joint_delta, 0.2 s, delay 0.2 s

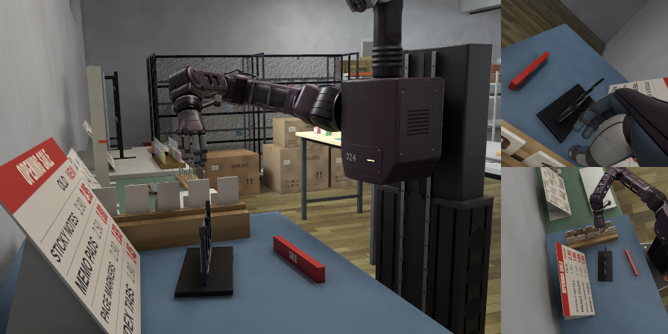R joints 120 71 -111 112 124 -63 -38, 420 -207 189, -1 1 -100, 30 96 0, 15, tips 12 26 105, 20 53 105, 5 53 105, -8 33 56, -18 33 50. Torso joints 621. Base. Camera 827 753 355, -48 -86 -17, -87 50 -3

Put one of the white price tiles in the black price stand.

R473516504477518475406500t500500500i500500500m500500500r500500500l500500500 B500500500
